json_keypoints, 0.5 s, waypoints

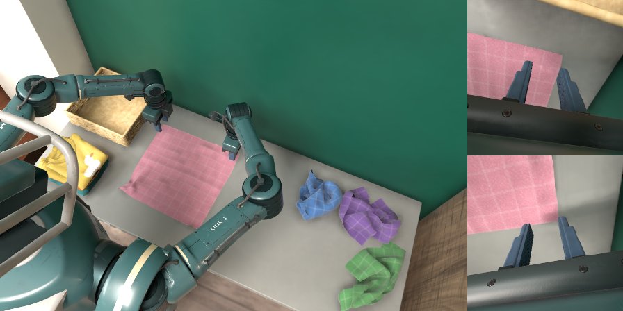R 570 -209 828, -1 0 -100, 100 2 -1, 35. L 567 56 831, 0 0 -100, 100 0 0, 35. Base. Camera -14 -397 1911, 46 15 -88, 39 -92 5
{"right": {"points": [570.4, -208.6, 947.8, 542.0, -209.7, 828.0, 597.4, -208.6, 827.7]}, "left": {"points": [566.7, 56.7, 950.7, 594.6, 56.2, 830.7, 539.3, 56.0, 830.6]}, "base": [0.0, 0.0, 0.000]}

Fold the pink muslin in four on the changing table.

{"right": {"points": [568.0, -206.7, 912.1, 540.2, -208.0, 792.1, 595.6, -207.0, 792.1]}, "left": {"points": [566.8, 58.7, 914.7, 595.0, 58.4, 794.9, 539.8, 58.1, 794.6]}, "base": [0.0, -0.1, 0.000]}
